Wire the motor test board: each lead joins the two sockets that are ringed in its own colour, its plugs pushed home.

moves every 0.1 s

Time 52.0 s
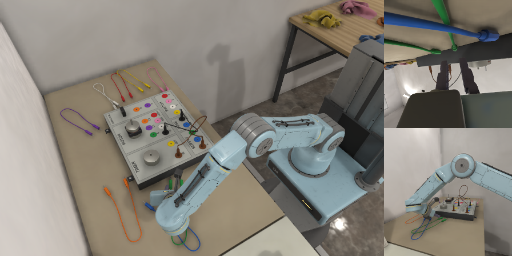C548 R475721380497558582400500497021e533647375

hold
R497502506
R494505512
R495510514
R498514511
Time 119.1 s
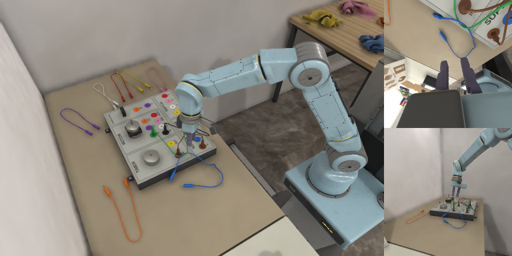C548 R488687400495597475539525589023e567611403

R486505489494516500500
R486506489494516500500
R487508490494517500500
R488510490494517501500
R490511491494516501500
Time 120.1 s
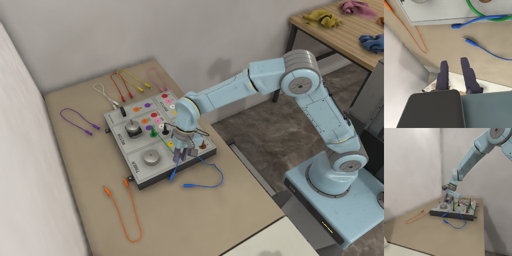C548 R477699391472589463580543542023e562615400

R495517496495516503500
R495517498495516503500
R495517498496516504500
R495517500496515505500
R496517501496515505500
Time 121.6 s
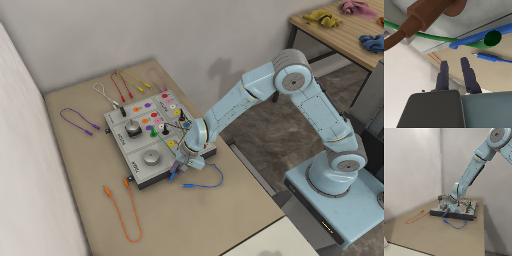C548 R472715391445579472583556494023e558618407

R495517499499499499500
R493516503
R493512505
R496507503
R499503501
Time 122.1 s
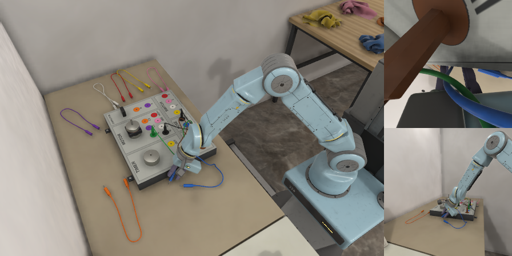C548 R469722391445579471583555494023e553623410

hold
hold
R500500500500500500477
hold
hold
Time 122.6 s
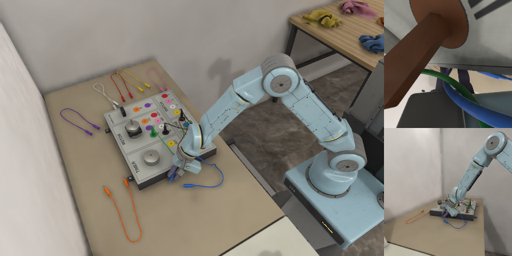C548 R469723391445579471583555494012e553623410

hold
hold
hold
hold
hold
R501496499
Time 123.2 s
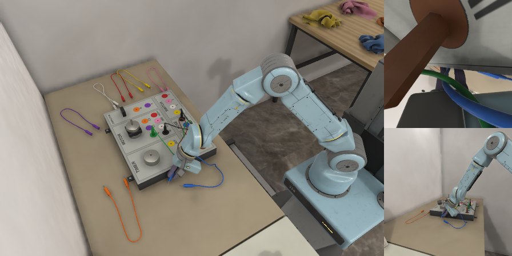C548 R469723391446579471583555494010e553623410

R502492497500499500500
R503485496501497499500
R503479496502494498500
R502473498504491496500
R502473501506489495500
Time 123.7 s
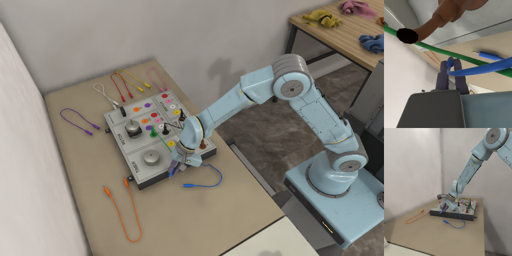C548 R471712390452582469585552506010e557618401

R501473503507487496500
R501472505507487496500
R501473506507487496500
R501473506507486497500
R502474508507486497500
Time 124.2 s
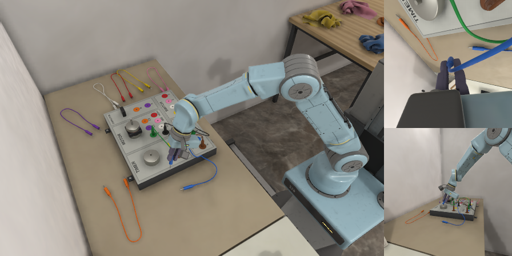C548 R472697393466589471583543534010e561615396

R504476510507487498500
R505479513507486498500
R507481516508486499500
R509485518508486499500
R511488518508486500500
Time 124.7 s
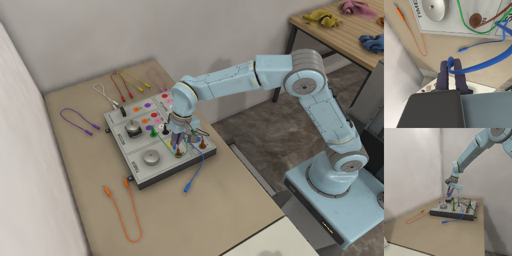C548 R476686401475594476572534560010e564613398

R511492520508485500500
R512495520508486501500
R512497521508486501500
R513498521508485502500
R513501521508485502500
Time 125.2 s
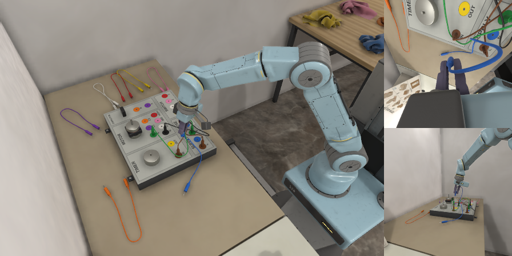C548 R482684413478596484551525582010e568610402

R514502521508486503500
R514503521508485504500
R514505521507485504500
R513508520507485504500
R513512518507485505500
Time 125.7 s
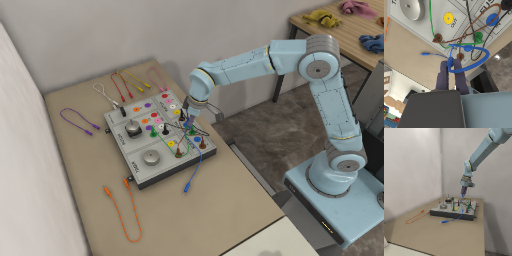C548 R490687424474596491524515596010e574607406

R512516515506485505500
R511520513506485505500
R509523511506485506500
R509525509505484507500
R507525506504484507500
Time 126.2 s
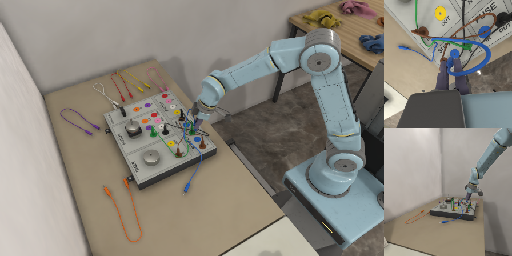C548 R495699430465593492493506600010e577606412

R505526504504484507500
R503520502504487506500
R503514501502491504500
R502508500501495502500
R500504500
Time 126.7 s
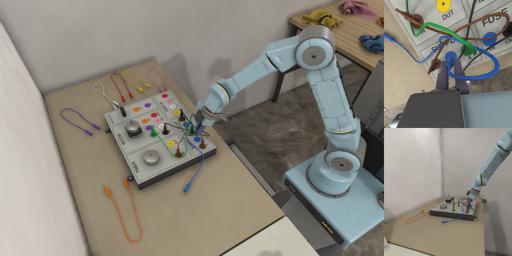C548 R496708431459591490475500597010e577608420

hold
hold
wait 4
R501502500
R502504500
R501505500
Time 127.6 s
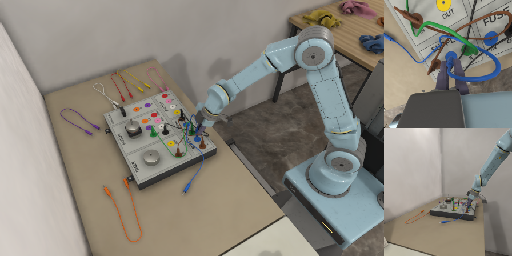C548 R497709431459591490475500597010e576609421

R501505500
R501506500
R500507500
hold
R500502500
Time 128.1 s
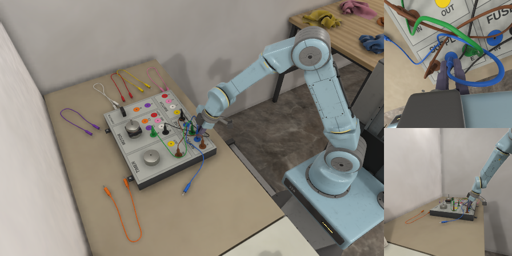C548 R497712431459591489475500597010e575610422

hold
hold
R500507500
R500513500
R500513500
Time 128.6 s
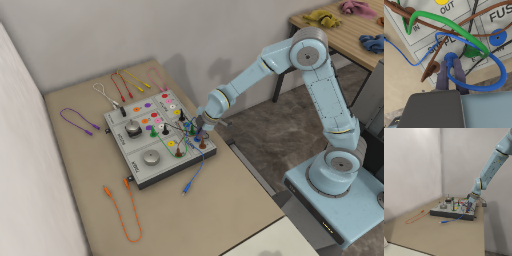C548 R497714431459591490475500597010e574611423

R500509500500500499500
R500506500
R500502500
hold
hold
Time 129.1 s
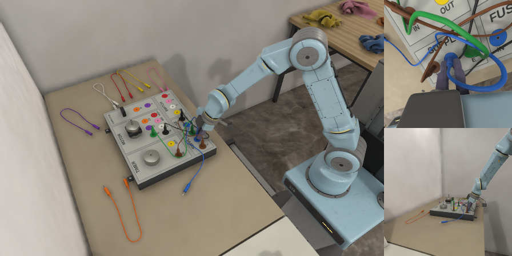C548 R497714431459591490475500597010e574611423

R500502500500500500510
hold
R500501500
hold
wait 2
R501497500
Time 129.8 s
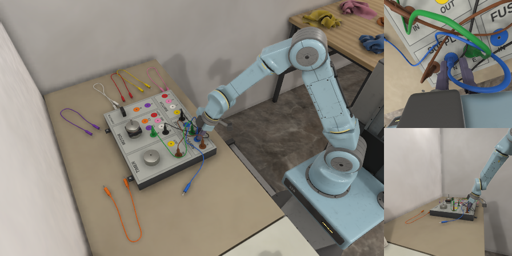C548 R497715431459591490475500597020e574611423

R502494500500501499500
R504488500500504498500
R504483499500507497500
R504480497501512495500
R503480496501515492500
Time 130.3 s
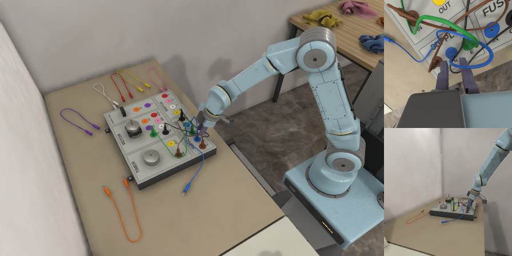C548 R499708430463593494486501599021e576607415

R502480494501516491500
R500480494500517492500
R498481492500517492500
R496482491499517491500
R495483489498517491500
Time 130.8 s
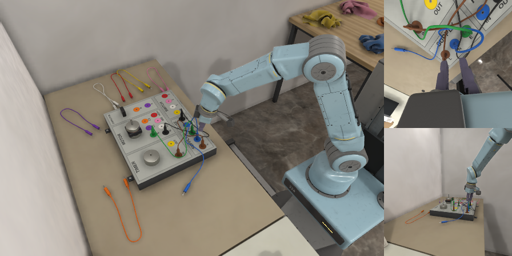C548 R499697426478597503518501598021e576606402

R495484488498517492500
R494487486498516492500
R493489484497516492500
R492492483496517493500
R493494482496517493500
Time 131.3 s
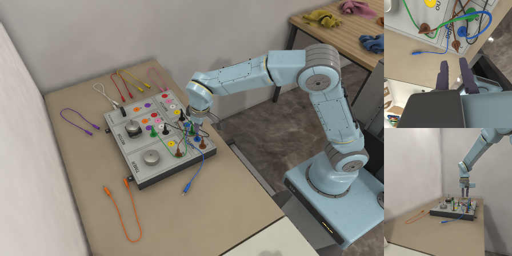C548 R495690418494600502548501588021e571608396

R493496481496516493500
R492497480495516493500
R492498480494517494500
R493500481494517494500
R493502481494516494500
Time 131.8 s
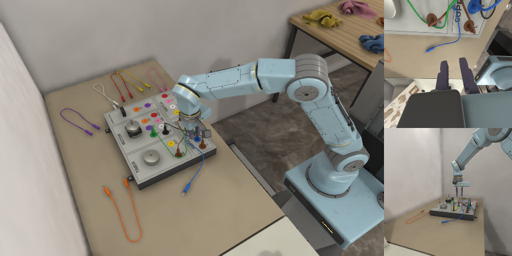C548 R491688408506600493573501568021e564613392

R493504481493516495500
R493506482493517496500
R493507483493517496500
R493510483492517496500
R494512485492517497500
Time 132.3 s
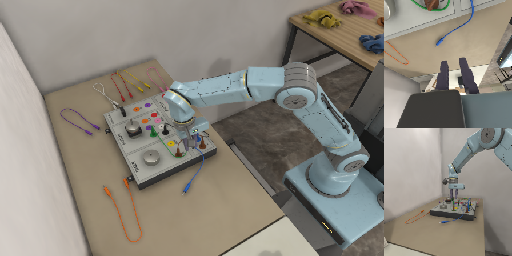C548 R488692398510597477591500541020e558618390

R495514488492517498500
R496517489492516498500
R497518491492517498500
R497519492492517499500
R498520494491516499500
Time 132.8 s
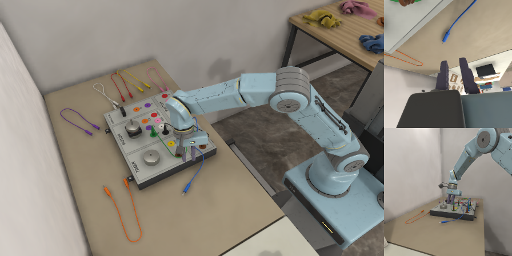C548 R485700392504592461599501511021e554621390

R498520495491517500500
R498519495492517501500
R499520494492517501500
R499521495492517501500
R499520496492516502500
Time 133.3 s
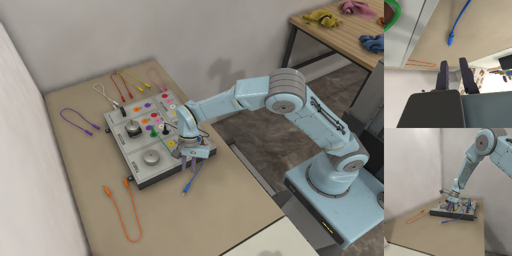C548 R484712389488584447598500479021e552622391

R499520497492516503500
R500520499493516503500
R501516500494513502500
R501511499495510502500
R500505500
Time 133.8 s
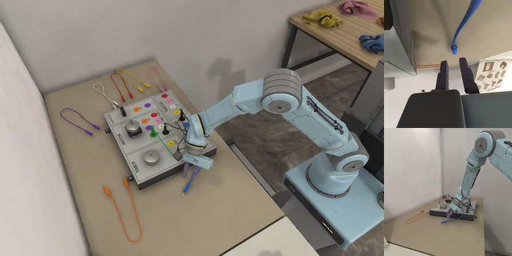C548 R484721388470576443589500454021e551624393

R500502500
R500501500500500500500
hold
hold
hold
R500502495
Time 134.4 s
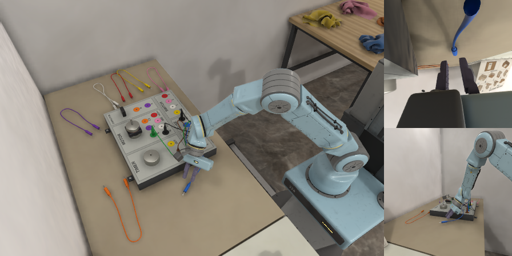C548 R484722388469576443588500453020e551624393

R500505490500501500500
R499510490
R498514493
R498512496
R499507498
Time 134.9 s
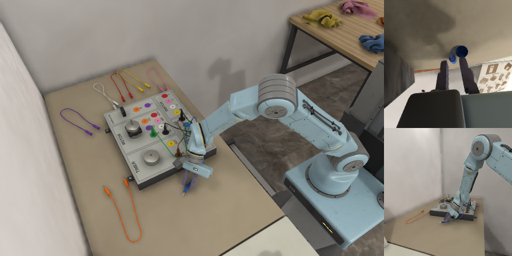C548 R483727384469576443588500452021e548627392

hold
R500501500
R501500500500500500480
hold
R500500500
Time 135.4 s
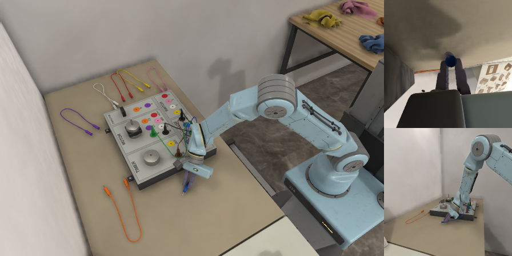C548 R484727384469576443588500452011e548627392

hold
hold
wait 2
R500497500
R500492501501500500500
R500483503502497499500
